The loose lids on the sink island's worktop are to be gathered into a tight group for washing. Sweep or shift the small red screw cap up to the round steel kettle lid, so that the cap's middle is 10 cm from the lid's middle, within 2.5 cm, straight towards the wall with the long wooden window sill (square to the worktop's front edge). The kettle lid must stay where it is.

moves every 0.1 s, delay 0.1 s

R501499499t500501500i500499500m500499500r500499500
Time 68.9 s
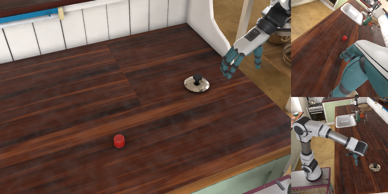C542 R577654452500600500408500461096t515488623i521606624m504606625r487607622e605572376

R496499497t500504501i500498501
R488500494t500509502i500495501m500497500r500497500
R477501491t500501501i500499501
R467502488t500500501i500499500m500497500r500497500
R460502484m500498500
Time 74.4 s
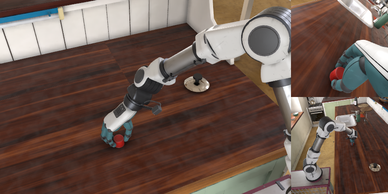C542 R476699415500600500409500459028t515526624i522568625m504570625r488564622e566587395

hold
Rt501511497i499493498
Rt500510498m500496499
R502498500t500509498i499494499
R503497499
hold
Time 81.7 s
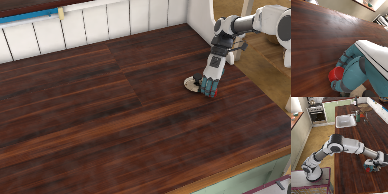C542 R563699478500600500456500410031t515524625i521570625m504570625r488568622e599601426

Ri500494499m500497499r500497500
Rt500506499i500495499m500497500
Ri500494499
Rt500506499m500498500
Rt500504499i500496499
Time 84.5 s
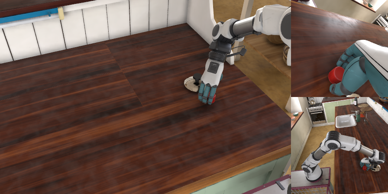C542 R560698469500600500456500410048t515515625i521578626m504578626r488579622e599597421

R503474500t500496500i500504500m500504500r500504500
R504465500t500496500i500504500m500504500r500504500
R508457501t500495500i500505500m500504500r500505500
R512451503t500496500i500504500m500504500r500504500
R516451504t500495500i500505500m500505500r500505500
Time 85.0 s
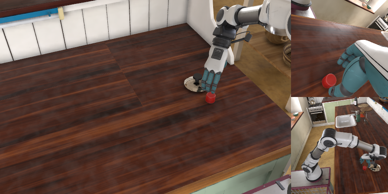C542 R562681470500600500456500410060t515509625i521585626m504584626r488585622e600592416

R518459505t500495500i500504500m500505500r500504500
R518468505t500495500i500505500m500505500r500505500
R514478504
R509487503
hold
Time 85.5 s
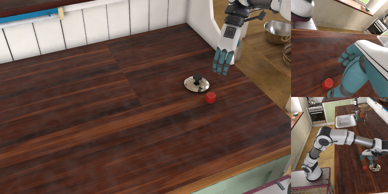C542 R570664473500600500456500410073t515503625i521591626m504591626r488592622e603588411

hold
hold
hold
hold
hold
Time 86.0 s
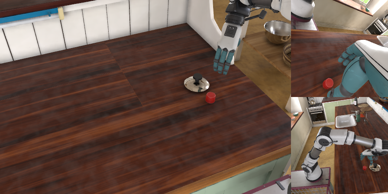C542 R570664473500600500456500410074t515503625i521591626m504591626r488592622e603588411

hold
hold
hold
hold
hold
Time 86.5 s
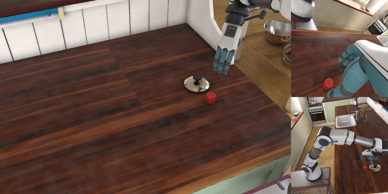C542 R570664473500600500456500410074t515503625i521591626m504591626r488592622e603588411

done
